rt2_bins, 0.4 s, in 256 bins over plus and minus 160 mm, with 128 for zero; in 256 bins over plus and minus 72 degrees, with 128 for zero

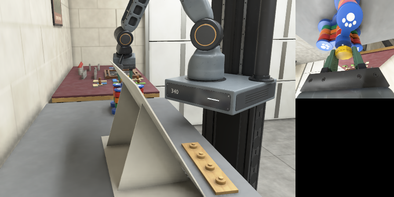R 187 -346 154, -20 -24 -95, 78 -62 0, 40. Base. Camera 924 614 360, -65 -72 -25, -74 68 -1

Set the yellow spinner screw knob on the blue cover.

0 128 128 124 128 128 125 175 128 128 128
